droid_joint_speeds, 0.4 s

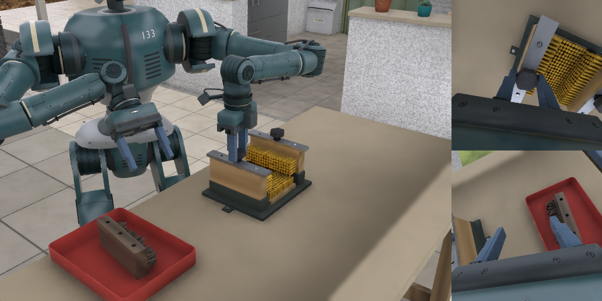R joints 75 27 -76 129 -139 95 75, 434 -17 190, 65 21 -73, 30 -95 0, 80. L joints 80 53 -77 120 -92 98 -77, 391 204 145, 1 0 -100, -61 79 0, 36. Torso joints 367. Base. Camera 1381 -186 674, -84 31 -44, 35 94 -1

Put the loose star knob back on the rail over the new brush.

[0.03, 0.01, -0.02, 0.00, 0.02, -0.01, 0.02, 0.27, 0.10, 0.01, -0.10, -0.01, 0.05, -0.06, -2.16, 0.76, -0.003, 0.000, 0.000, 0.000]
